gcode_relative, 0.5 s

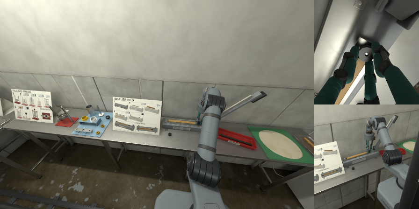R 678 -96 90, 0 0 -100, -31 -95 0, 28. Camera 25 180 775, 77 10 -63, 13 -99 0

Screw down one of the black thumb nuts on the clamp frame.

G91 G1 X0.0 Y0.0 Z0.0 A0.0 B0.0 C16.0 S42.7
